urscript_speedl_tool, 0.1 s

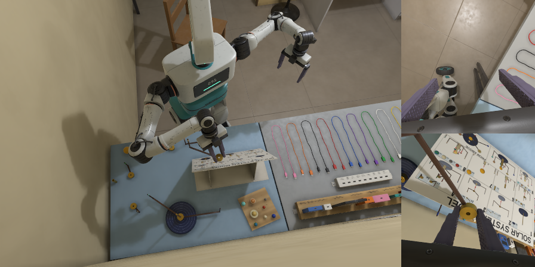R 32 1090 361, 22 92 -33, 84 -1 54, 35. L 442 1128 865, 0 100 0, 68 0 -74, 128. Base. Camera 1395, -5 91 41, 100 5 0

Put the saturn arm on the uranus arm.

speedl(in_tool([-0.113, -0.260, -0.004, 0.24, 0.00, 0.43]), a=5) # right
rq_move(206) # right
speedl(in_tool([0.000, 0.000, 0.000, 0.00, 0.00, 0.00]), a=5) # left
rq_move(0) # left
set_base([0.000, 0.000, 0.00])
